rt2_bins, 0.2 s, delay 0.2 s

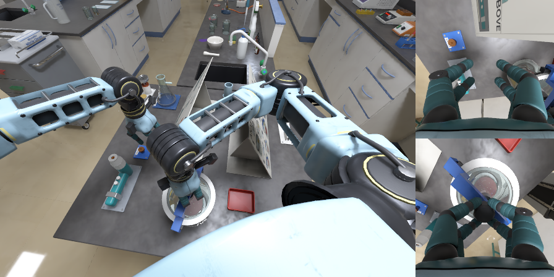R 269 -43 1098, 1 0 -100, -100 -6 -1, 8, tips 20 -12 128, 19 12 129, -19 10 128, -19 -11 129. L 488 5 1096, 0 0 -100, -71 -71 0, 38, tips 18 27 131, 19 -27 131, -19 -27 131, -19 27 131. Base. Camera 118 -33 1543, 52 -26 -81, -45 -89 0

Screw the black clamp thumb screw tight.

0 128 128 127 127 128 124 255 128 128 128 128 128 128 128 128 128 128 128 128 128 128 128 128 128 128 169 128 128 128 128 128 128 128 128 128 128 128 128 128 128 128
